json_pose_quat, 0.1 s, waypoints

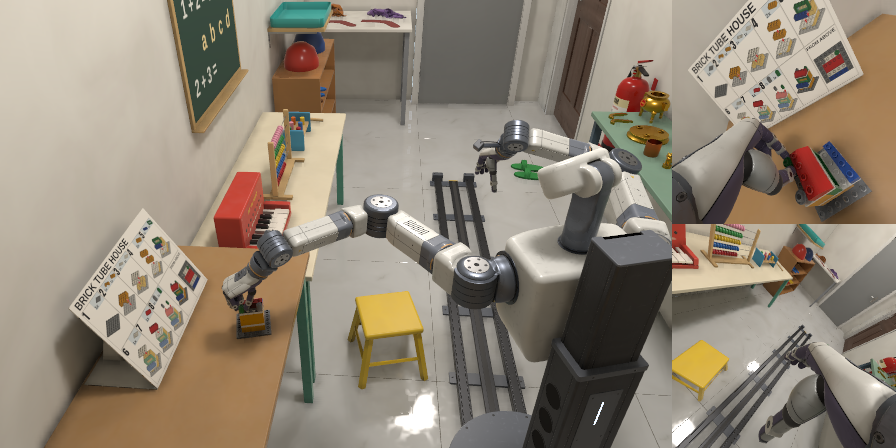R 563 -26 234, 0 0 -100, 100 0 0, 96, tips 15 -12 123, 21 106 124, 4 106 125, -13 107 122, -28 104 102. L 284 774 98, 0 2 -100, -9 -100 -2, 3, tips 15 -34 124, 16 -59 125, 6 -45 63, -10 -43 56, -22 -42 51. Base. Camera -811 693 1076, 82 -14 -56, -18 -98 -2
{"right": {"position": [0.563, -0.026, 0.234], "rotation": [0.000, -0.707, -0.707, 0.000], "gripper": 0.096, "thumb": [0.015, -0.012, 0.123], "index": [0.021, 0.106, 0.124], "middle": [0.004, 0.106, 0.125], "ring": [-0.013, 0.107, 0.122], "little": [-0.028, 0.104, 0.102]}, "left": {"position": [0.284, 0.774, 0.098], "rotation": [0.009, -0.999, 0.047, 0.003], "gripper": 0.003, "thumb": [0.015, -0.034, 0.124], "index": [0.016, -0.059, 0.125], "middle": [0.006, -0.045, 0.063], "ring": [-0.010, -0.043, 0.056], "little": [-0.022, -0.042, 0.051]}, "base": [0.000, 0.000, 0.000]}

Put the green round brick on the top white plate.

{"right": {"position": [0.564, -0.026, 0.234]}, "left": {"position": [0.284, 0.774, 0.096], "rotation": [0.005, -0.999, 0.047, 0.000], "gripper": 0.000, "thumb": [0.016, -0.044, 0.120], "index": [0.018, -0.048, 0.122], "ring": [-0.010, -0.042, 0.057]}, "base": [0.001, 0.000, 0.000]}
